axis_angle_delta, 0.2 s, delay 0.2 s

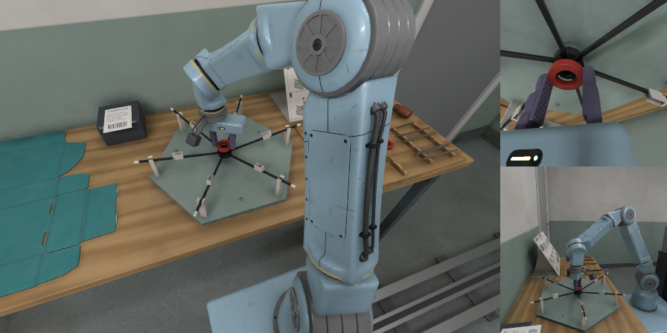R 501 87 820, 0 0 -100, 50 87 0, 39. Base. Camera 14 159 1267, 63 -22 -75, -33 -95 0

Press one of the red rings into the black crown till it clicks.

position: 0.0 0.0 -0.9; rotation: 0.38 0.92 -0.11 0.4; gripper: 0.0
base: 0.0 0.0 0.0
